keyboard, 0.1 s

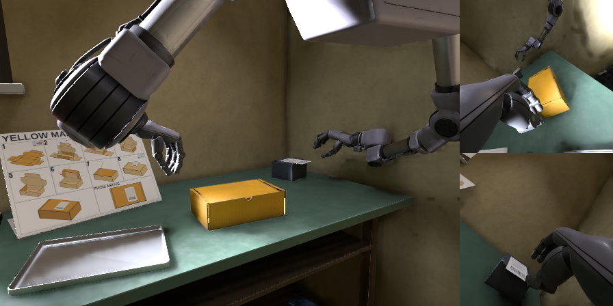R 363 207 1205, -54 68 51, -50 -74 46, 31, tips 15 23 124, 22 70 126, 5 70 125, -13 70 122, -33 71 109. L -153 169 753, 11 99 8, -80 14 -59, 5, tips 15 -37 124, 21 -56 125, 5 -57 125, -12 -57 122, -30 -58 109. Base. Camera 1109, 0 17 99, 100 3 0

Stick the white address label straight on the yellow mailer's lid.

R> a7 f9 w6 i1 j1 x5 middle 0 1 0 L> x1
